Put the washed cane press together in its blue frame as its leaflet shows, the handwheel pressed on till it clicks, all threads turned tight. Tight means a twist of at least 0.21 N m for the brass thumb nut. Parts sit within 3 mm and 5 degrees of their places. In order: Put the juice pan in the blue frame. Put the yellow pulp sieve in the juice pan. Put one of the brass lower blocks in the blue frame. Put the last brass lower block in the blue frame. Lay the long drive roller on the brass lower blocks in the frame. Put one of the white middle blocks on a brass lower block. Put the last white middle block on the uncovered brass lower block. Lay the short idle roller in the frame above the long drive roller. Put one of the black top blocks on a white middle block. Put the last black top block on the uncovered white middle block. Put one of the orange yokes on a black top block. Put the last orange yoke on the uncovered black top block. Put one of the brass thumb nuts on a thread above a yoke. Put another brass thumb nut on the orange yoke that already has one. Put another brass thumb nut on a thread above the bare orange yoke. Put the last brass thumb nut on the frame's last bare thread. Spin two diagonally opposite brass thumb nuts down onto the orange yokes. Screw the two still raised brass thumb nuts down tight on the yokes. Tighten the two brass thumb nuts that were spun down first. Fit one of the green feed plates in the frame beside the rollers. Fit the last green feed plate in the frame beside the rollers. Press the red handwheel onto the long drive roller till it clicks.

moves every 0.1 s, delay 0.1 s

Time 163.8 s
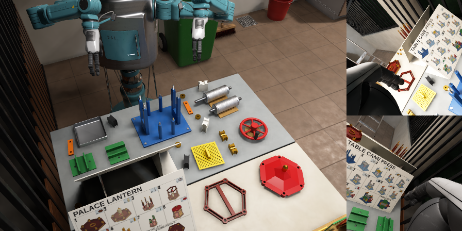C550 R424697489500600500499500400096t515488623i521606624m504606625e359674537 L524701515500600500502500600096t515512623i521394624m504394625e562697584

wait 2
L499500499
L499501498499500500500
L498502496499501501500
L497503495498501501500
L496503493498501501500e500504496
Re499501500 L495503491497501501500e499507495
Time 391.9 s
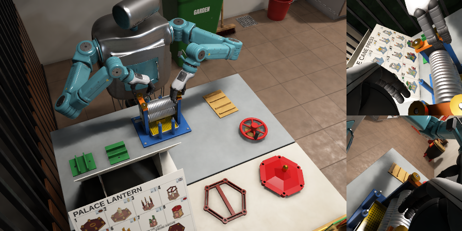C550 R464749498499600500595501530042t517515625i521571625m504572625e386741471 L505749491500600501560499580040t513484625i521430625m504429625e571729553

R514500499t499532492i499487497 L489500492t506469492i500513496m500507498
R511500494t497519494i500491498m500494499 L486500497t507477494i500510497m500506499
R508500492t497482505i501510503m500503502 L487500502t501515505i500490503m500496502
R505500490 L491500507
R501500488 L494500509m500495502
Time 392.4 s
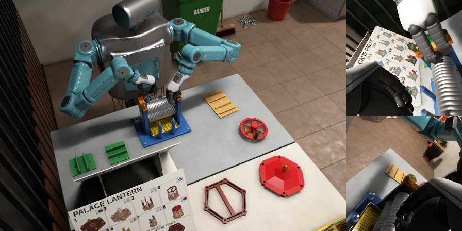C550 R470749497500600500595500530010t516539621i521562624m504566624e391741470 L500749489500600500560500580009t516462621i521439623m504434624e568729549

R495500489 L498500511t500511502
R490501492t499491501 L502501513t500512502
R487501496t499489502 L507502511t499515502
R486501500t501486503 L512502509t497517503
R487502506t503485503 L515502504t494519503
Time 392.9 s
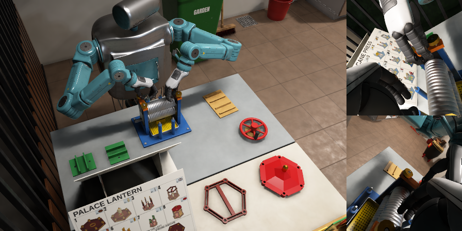C550 R467748492500600500595500530023t511531623i521569626m504569625e388741470 L499748494500600500560500580019t521466622i521432625m504431625e569728550

R490501510t507488502 L516501499t491517502
R495501513t510494501 L514501493t490511500
R500501513t510500500 L509501489t490503499
R504500512t509506500 L504500488t493497499
R508499510t506510500 L499500489t497494500
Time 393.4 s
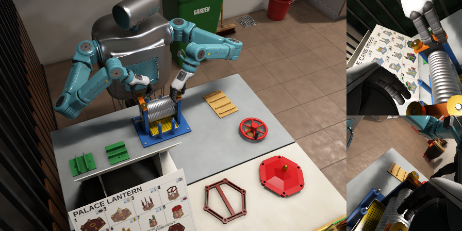C550 R464749497500600500595500530042t517512625i521569626m504569625e386742471 L505749491500600500560500580040t511487624i521432625m504431625e570730553

R512500506t503513499 L494500491t500492500
R513500501t500514499 L491500493t502491500e495496492
R512500496t498514498 L489500497t505489500
R509500491t496511499 L487500501t508488500
R504500487t492507499 L487500506t511489500
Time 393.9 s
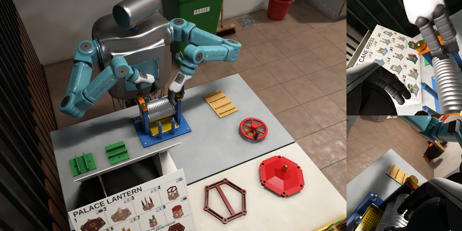C550 R470749498500600500595500530027t525527624i521569626m504569625e391741470 L502749488500600500560500580034t504481624i521432625m504431625e568728550

R499501487t492502500 L489500511t513491500
R494501489t491497500 L494501515t513498501
R491501491t491493501 L501502515t512505501
R489501495t493489502e486499501 L506502512t508509502
R487501499t495486502 L510502508t504512502
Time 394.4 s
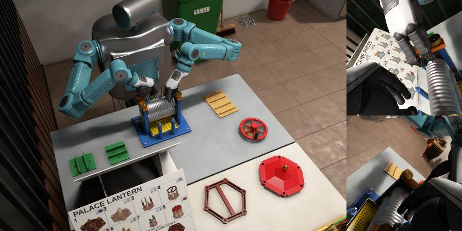C550 R468749493500600500595500530018t513536622i521569626m504569625e389741470 L499748493500600500560500580017t520464622i521432625m504431625e569728550

R487501505t499485503 L512502504t499514503
R490501509t503486502 L514502499t497514503
R494501513t506490502 L513501494t492513502
R499501514t509496501 L511501490t489509501
R505501513t512502501 L506501488t487502500
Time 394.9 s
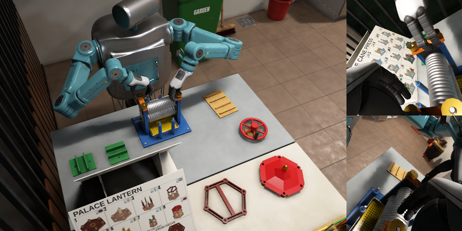C550 R463749496500600499595500530039t506515624i521569626m504569625e385741471 L504749493500600501560500580036t527483625i521432625m504431625e571729554

R509500510t512508501 L500500487t488495499
R512500506t510514500 L495500489t491489499
R513500501t505517499 L491500492t494485499
R512500495t500518498 L488500496t499483499
R509500490t498514498 L486500500t504483499
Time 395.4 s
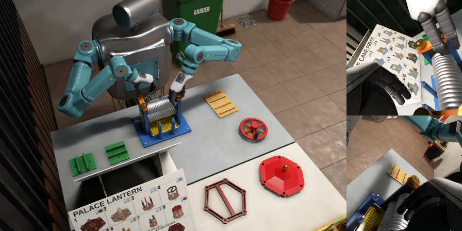C550 R468749499500600500595500530034t524520625i521569626m504569625e389740470 L503749488500600500560500580038t506485624i521432625m504431625e569729550

R504501487t496508499 L487500506t508485499
R499501487t494503499 L490501511t510489499
R495501489t492498500 L495501514t510497500
R492501491t490494501 L501501513t509503501
R488501494t490490502 L506502511t508508502
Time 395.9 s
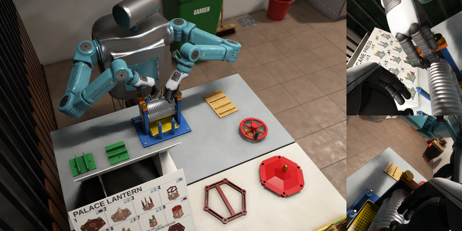C550 R469749494500600500595500530017t520537622i521569626m504569625e390741470 L499749492500600500560500580015t513462621i521432625m504431625e568729549

R486501499t492487503 L510502509t506512503
R487502505t496484503 L513502505t502516504
R490502509t501483503 L514502500t497519504
R494501513t504486502 L514502495t494521504
R499501514t508493502 L513502491t489520503
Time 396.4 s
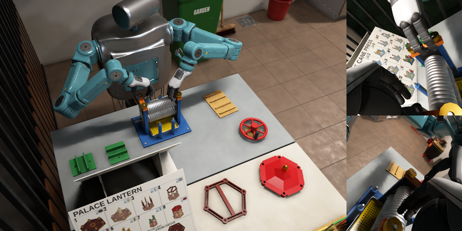C550 R464749494500600500595500530033t504521623i521569626m504569625e385741471 L502749494499600500560500580020t529467622i521432625m504431625e571729553

R505501513t511499501 L510502487t486516502
R510501510t513505501 L504502485t484506501
R512500506t512512500 L495501488t486495500e495496492
R513500501t507518500 L491500492t490489500
R513500496t501520499 L489500497t494484499
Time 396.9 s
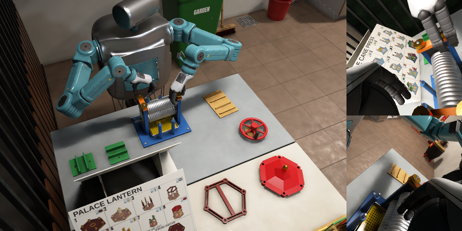C550 R467749499499600500595501530044t521511625i521569626m504569625e388741470 L504749489500600501560499580047t511493625i521432625m504431625e569729551

R510501490t498518498 L487500500t500482499
R505501487t496512498 L488500505t507481499
R499501487t494505499 L489500509t510483499
R494500489t492500500 L493500513t512488500
R491500491t491496501 L498500515t512496501
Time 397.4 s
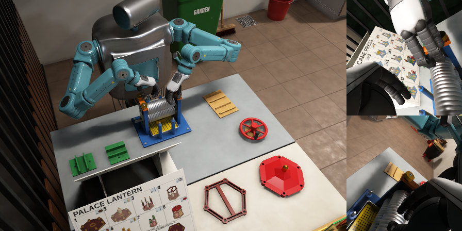C550 R470749494500600500595500530019t522535622i521569626m504569625e391741470 L499749490500600500560500580020t504467621i521432625m504431625e568728549

R488501495t491492501 L505501513t511503502
R486501499t493487502i500501500m500501500 L510502510t511512503i500497500m500498500
R481502503t497480503i500504500m500504500 L516502509t509521504i500495500m500496500
R479502507t501478503 L520502510t505527505
R486501507t506481502 L517502508t497531505
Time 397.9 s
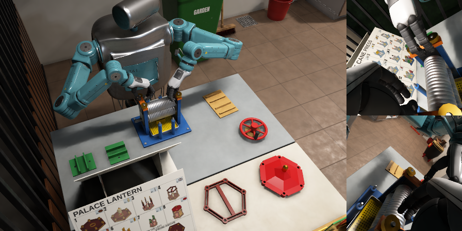C550 R461749493500600500595500530035t509522624i521572626m504572625e382742471 L503749496500600500560500580023t528466622i521428625m504428625e572729555

Rt505493501 L510502503500499500500t492526503
Rt504502500 Lt492507501
Rt502506500 Lt493496500
Lt495491499
L500501500
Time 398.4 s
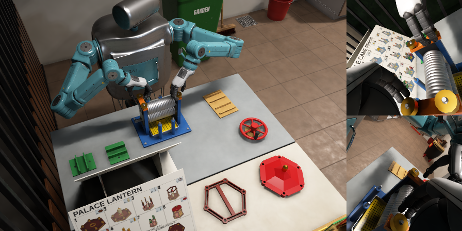C550 R461749494500600500595500530039t515519624i521573626m504573625e381742471 L506749497500600500559500580042t516485625i521427625m504427625e573729557

R503500503t500505500i500496500m500496500 L499501495t499494500i500504500m500504500
R509500509t500501500i500499500m500499500 L498500486
R512500512t501507499i500495499m500498500 L498499482t500496500
R512499511t502518496i499490497m500496498 L498500484t500497499i500499500m500499500
R513499508t503531493i499485496m500493498 L495500487t501485497i500504499m500501499
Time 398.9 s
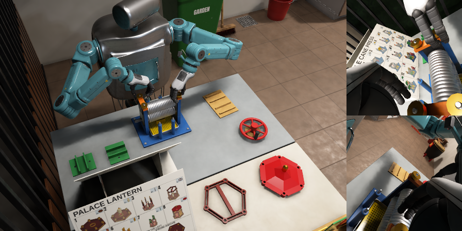C550 R464749498499600500595501530041t516514625i521569625m504571625e385741471 L505749492500600500559500580039t514485625i521431625m504431625e571729554

R514500503t500533492i499487497m500493498 L491500491t503475495i500510498m500505498
R513500496t498524493i500491498m500494499 L488500494t506468492i500514496m500508497
R509500493t497485504i501511503m500504502 L485499499t507474493i500512496m500507498
R505500491 L487499505t503510503i500492502m500496502
R503500489 L492500509
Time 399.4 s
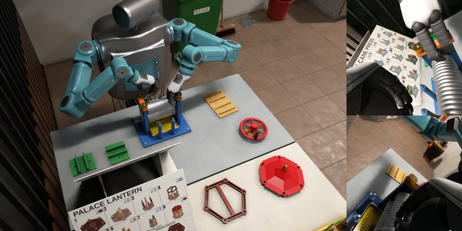C550 R470749497500600500595500530018t516533623i521564624m504567625e391741470 L500749489500600500560500580002t516457619i521442622m504437623e568729548

R498500488 L496501510
R492501489t498492501 L500500511
R488501493t498491502 L505501512t500512502
R487501498t499487502 L509501510t499513503
R484501502t502486503 L513501506t496516503
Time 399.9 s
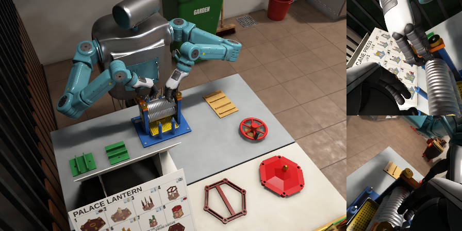C550 R467749492500600500595500530022t511531623i521568625m504569625e387741470 L499749494499600500560501580020t521466622i521431625m504431625e569729551

R481501506t505486502 L515502501t493517503
R484501511t508488502 L515502496t490515502
R493500516t509495501 L513501491t489509501
R503501516t503502500 L508500488t489501499
R510501515t499506500 L502500487t493496499
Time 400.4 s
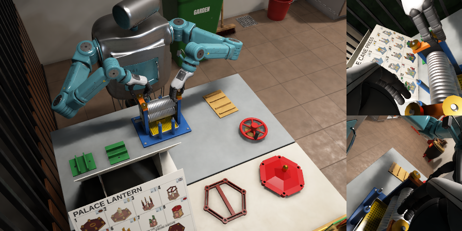C550 R462749497500600500595500530037t517517625i521568625m504569625e383742471 L505749493500600500559500581040t514486626i521431625m504431625e571730554

R514500511t498507499 L496500488t496493499e495496492
R518499504 L493500489t500492499
R518500496t498504499 L490500492t503491500
R515500489t498503500 L485500497t506491500
R509500483 L484500503t506494500
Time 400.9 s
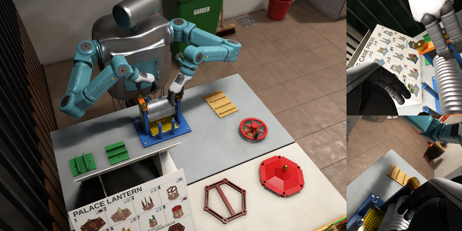C550 R470749500500600500595500530029t517525624i521568625m504569625e391741470 L502749487500600500559500580032t508478624i521431625m504431625e568729549

R503500481t497500500 L485500512t508495500
R496501482 L490500518t509498500
R490500486t499498500 L499500519t505500500
R485500490t500498500 L507500517t502502500
R482500496t501499500 L513500514t499503500
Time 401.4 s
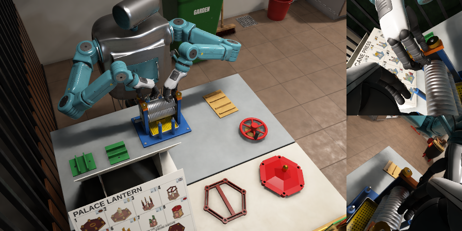C550 R469749491500600500595500530028t514526624i521568625m504569625e390741470 L498749494500600500559500580026t517472624i521431625m504431625e568728549

R482500504t501495500i500504500m500504500 L517500508t498507500i500496500m500496500
R484500511 L519501502
R488500511501495500500t502497500m500502500 L516501498500496500500i500498500m500498500
R494501506501488500500 L508500498500489500500t499501500
R499501501500476501500 L501500499500483500500
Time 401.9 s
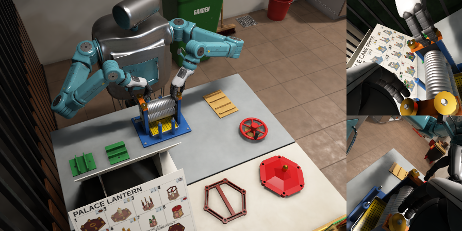C550 R461749494500600500594500535036t515521624i521572625m504572625e382742471 L506749497500600500556501583036t515479624i521428625m504428625e573729557

R501500500500462501500 L499500500500481500500
R501500500500457500500t500505500i500496500m500495500 L500500500500481500500t500495500i500504500m500505500
R500500500500463500500e525497498 L500500500500481500500
R500500500500476500500t500505500m500495500e512491498 L500500500500487500500m500505500
R500500500500492500500t500504500i500496500m500495500 L500499500500497500500t500497500i500504500m500505500
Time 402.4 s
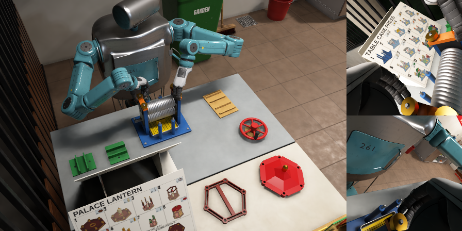C550 R461749494500600500556500583028t516525624i521569625m504568625e393743470 L506749496499600500525500597028t515475624i521432625m504432625e572727555

R500500500499503500500t499499500m500495500e493493499 L500500500500504500500t500497500i500504500m500505500
R500500500499507500500i500496500m500495500 L500500500500506500500t500500501m500505500
R500500500500510500500t500501500i500501500m500499500 L500500500500510500500t500497499i500502499m500501499
R500500500501514500500t501511498i499495499m500497499 L500500500500515500500t501487497i500507498m500504498
R500500499500524500500t502520495i499490497m500495497 L500500501500524500500t502477493i500513496m500506497
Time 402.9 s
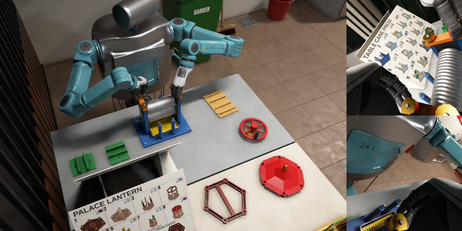C550 R461749494500600500562500579025t515525624i521567625m504563626e390740470 L506749496499600500535500594024t515474624i521434625m504436625e572727556

R500500500500537500500t501515496i499491498 L500500500500537500500t501482495i500511497m500505498
R500500501500546500500t502515496i500491497 L500500500500546500500i499512497m500506498
R500499501500548500500t504518495i500490497m500496499 L499500500500548500500t500483495
R500499501500549500500t506520493i499489496m501495498 L499500500500549500500t500480494i499514496m501507498
R500499501500549499500t506518494i499491497 L499500501500549499500t499484495i500512496m501505498
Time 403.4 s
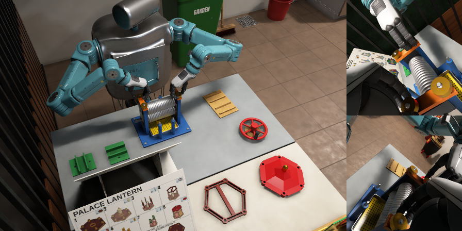C550 R461749494499600500599501517020t512528624i522564625m504562625e379737471 L506749496499600500588500547020t517472624i520434625m504438625e571732554

R501499501500549499500t507520494i499489497 L500500501500549499500t499481494i500513496e479499471
R501499501501549499500t508522493i499488496m500493498 L500500501500549500500t499478493i500515495m500506498
R501499501501545500500t509524492i499487495m500493497 L500500502500545500500t499476491i500516494m500506497
R501499501500537500500t510524492e524468497 L500500502500538499500e480485479
R501499501499526500500t511524492e515467500 L500500502500526499500e489480488
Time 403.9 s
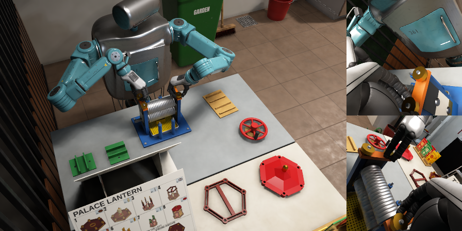C550 R461750494500600501578500438019t510528623i522563624m504562625e383728470 L506749496499600501594501465019t517471624i521435625m503439624e560733539

R501499501500513500500 L500499502499513499500t498477492m501505498
hold
Rt513524492i498488496
hold
R500500501500500500500t514525491 L500500501500500500500
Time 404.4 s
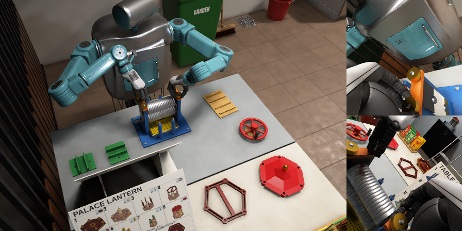C550 R461750494501600500567500425019t510528623i522563624m504562624e386720470 L505749496499600500586501449019t518472624i521435625m504439624e557728536

Lt497476491i499516495
hold
hold
R502499501500493501500t508515496i499492498m500496499 L501500502500493498500t498485496i500510497m500503499
R502499501500483501500t501503500i500499500m500499500 L501500502500483498500t500498500i500502500m500501500
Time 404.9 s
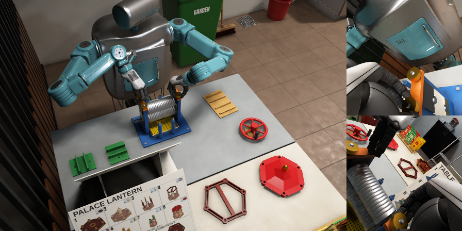C550 R460750494501600500568499426019t511529623i521564624m504562624e386720470 L505749496498600500587501450019t517471624i521435625m504439624e557728536

R502499501500471501500t500499500i500501500m500501500 L501500502500468499500t501501500i500499500m500499500
R502499501501460501500t499499500i500501500m500502500 L501500501500455499500t501501500i500498500m500499500
R501500501501455500500t499499500i500502500m500503500 L501500501500448499500t502501499i500497499m500498499e529496536
R499500500500454499500t499499500i500502500m500502500 L501500501500447500500t502501500i500497500m500499499
R499500499500455499500t500496499i500505500m500507500 L501500500500447501500t500505500i500494500m500493499
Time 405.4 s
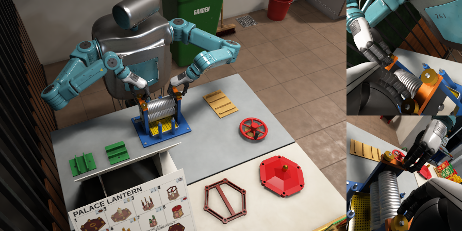C550 R461749494500600500598500481026t512525624i521566625m504565625e376727472 L506749496501600500598499518025t517475624i521432625m504435625e567728548

R500500499500456500500t503502500i500498500m500498500 L501500500500448501500t498498501i500500501m500498501
R501500499500461500500t504501500m500496500 L501500500499456500500t498495500i500503501m500498501
R500501499500469500500t503500500m500495500 L500499500499468500500i500504500m500499501
R500500500500484500500t501499500i500496500m500495500 L500500500499484501500t499494500i500506500
R500500500500498500500i500501500m500498500 L500500500500498501500t500495499i500504499m500502499e501496503
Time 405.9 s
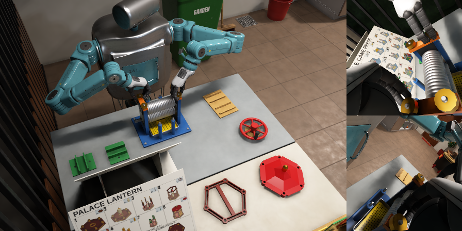C550 R461749494500600500588499547026t515524624i521566625m504564625e378735471 L506749496500600500559500581026t515473625i521432626m504432625e574723559

R499500500500505501500t501510499i500495499m500498499 L500500500500505500500t502485496i499510497m501506498e500497501
R499501500500508501500t502520496i500490497m500495498 L500500500500508499500t503477492i499515495m501509497e500501499
R500500500500512500500t502523494i499486496m501493497 L500500500500512500500t503474490i499517494m501508497
R500500500500518500500t502518494i499488496 L500500499500518500500i499518495
R500500500500528500500t502515496i499490497m501495498 L500500499500531500500m500507498
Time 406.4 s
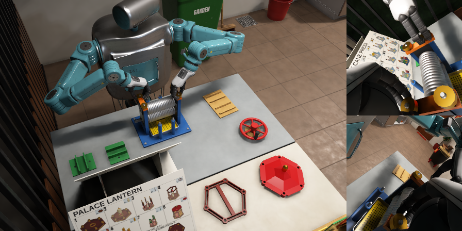C550 R461749494500600500595500530021t514527624i521564625m504562625e376733472 L506749497500600500572500569020t518470624i521434625m504435624e574724559

R500500500500536500500 L499500500500542500500t500476491i499517494
R500500500500540500500t505517496i499490497 L500500499500547500500t497476491i500517494
R500500501500541500500t508519494i499489496m500494497 L500499499500548500500
R501500501500542500500t510521494i499487496m500493497e514478497 L499499500500549500500e476501467
R501500501500541500500t512522493m500492497 L499499500500548500500t492477491
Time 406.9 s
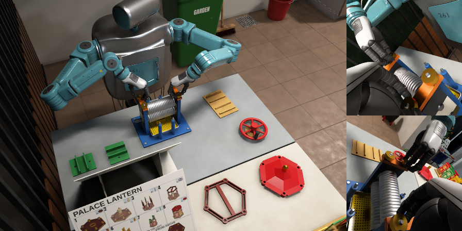C550 R461749494500600501595501468019t508529623i521563624m504562625e375728472 L506749496500600500600500504018t522469624i521434625m504436624e568729549

R500499501499537500500t514522493i499487496 L499499500500542500500
R500500501499531500500 L499499500500533500500
R501500501500519500500t516522492 L499499500500520500500t490477491
R501499501500508500500
Rt517523492
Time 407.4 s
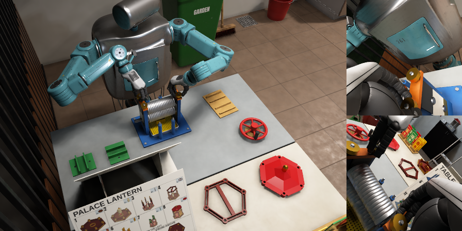C550 R461749494500600500567500426019t507529623i522562625m504563625e386719470 L506749496499600501587501450018t522469624i521434625m503437624e558728537

Lt488477491
R500500500500500500500t519523492i498487495
hold
Lt487477491
hold
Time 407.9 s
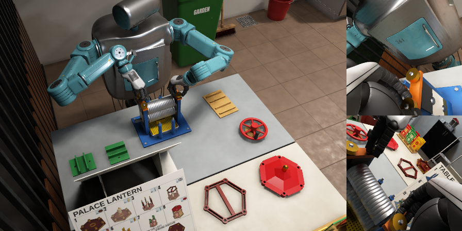C550 R460749493501600500567499426019t510528623i521563625m504562625e386719470 L506749497500600501587501450018t522469624i521434625m503436624e557728537

Rt514521493i499488496m500494497 Lt488480492i500514495m501505498
R501500501500500500500t507509498i499495498m500497499 Lt495492497i500506498m501502499
R502499501500498501500t499500500i500501500m500501500 L499499500499499500500t501500500i500499500m500499500e501495500
R502493501t500499500 L499492500t500501500e502487502
R501485501t501499500i500502500m500502500 L499484500500500500500t500501500i500498500m500498500e499483500
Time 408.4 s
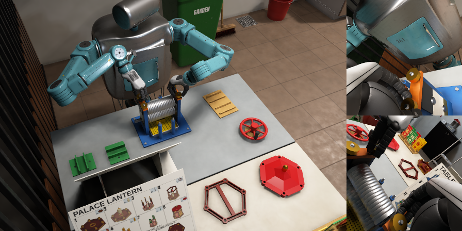C550 R461749494500600500568500427022t509526623i521564625m504563625e386719470 L506749497500600500587500452021t523471624i522434625m504435624e558728537

R501483498500495500500t501499500i500502500m500502500 L498483503500495500500t499501500i500498500m500498500
R502488494500488500500t502496500i500505500m500506500 L497489506500488500500t498506500i500495500m500494500
R504494491500483500500t503494500i500507500m500509500 L497494508500483500500t496508500i500494500m500493500
R504496490500481500500t504495500 L496496510500481500500t495507500m500494501
R504497490500481500500t503497501i500504501 L496498511500481500500t495504500
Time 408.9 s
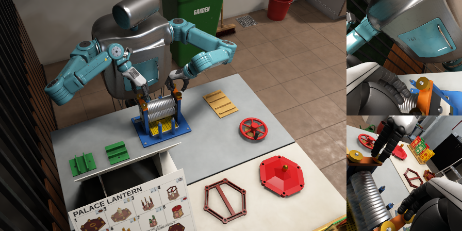C550 R462743491500600500581500441033t512522623i521570625m504570625e383718471 L505743499500600500595500468033t520477624i522428625m503429624e561723541

R504499489500481500500t502499501 L496498511501481500500
R505499489500481500500 L496499511501481500500
R504500489500481500500 L495499510500481501500t499501500m501500500
R504501489500481500500 L495500511500481501500
R505501489500481500500t501500500 L496501511500481500500
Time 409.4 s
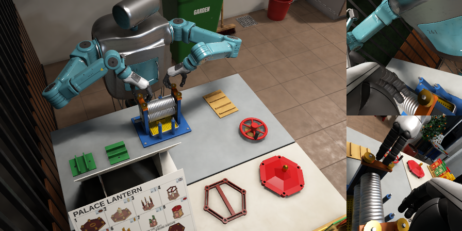C550 R464742485500600500596500472038t514520624i521573626m504573625e379724471 L502742505500600500600500504037t516479624i522427625m504427625e568723550

R505502489500481500500 L496502511500482500500
R504503490500481500500 L496503510500482501500
R503505492500483500500 L496505509500483501500
R503508494500485500500 L497507507500485500500
R502512496500490500500 L498512504500490500500
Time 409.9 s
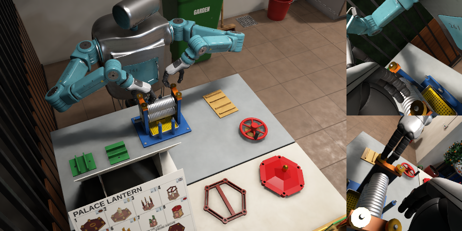C550 R467744480500600501600500506038t515520624i521573626m504573625e380729471 L500744510500600500593500536038t516480624i522427625m504427625e573722559

R501516498t500502500i500499500m500499500 L499517501t499499500i499501500m500501500
R500513499499494500500t500504499i500497499 L500513500500493500500t500496500i499502500
R500506500500486500500t500501500i500499500 L500505500500486500500t500499500i499500500
R499501500500476500500 L500500500500476500500t500495500i500503500m500502500
R500500500500467500500 L501500500500467500500t500501500i501500500m499500500
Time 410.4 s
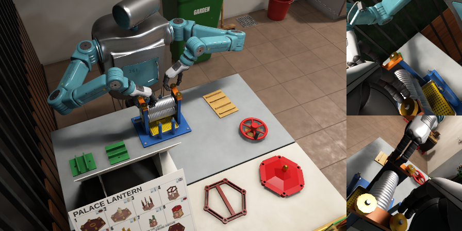C550 R467749480500600500595500531035t515522624i521572626m504572625e382734470 L499749511500600500581500559034t515477624i521428625m504428625e576722563

R500500500500463500500 L500500500500463500500e501483506
R500500500500462500500t500501500i500497500m500499500 L500500500500462500500t499500500i500501500m500502500
R500500500500464500500t500505500i500494500m500496500 L500499500500464500500t500496500i500504500m500505500
R500500500500469500500i500494500 L500500500500469501500t500496500
R500500500499482500500t500505500i500494500m500496500 L500500500500482501500t500496500i500504500m500505500
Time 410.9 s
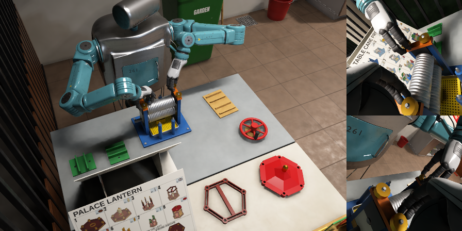C550 R467749480500600501561500579031t515524624i521568626m504570625e393736469 L500749511500600500534500594029t515475624i521431625m504431625e575715563

R500500500499496500500t500504500i500493499m500496500e502495499 L500500500500496500500t500496500i500504500m500505500
R500500500500504500500t500499500i500499499m500496500 L500500500500504500500i500499500m500505500
R500500500500507500500m500496500 L500500500500507500500t500501500i499500500m500501500
R500500500500512500500m500496501 L500500500500511500500t500493498i499505499m500502499
R500500500500517500500m500496500 L499500500500517500500t501484495i499511497m501505497
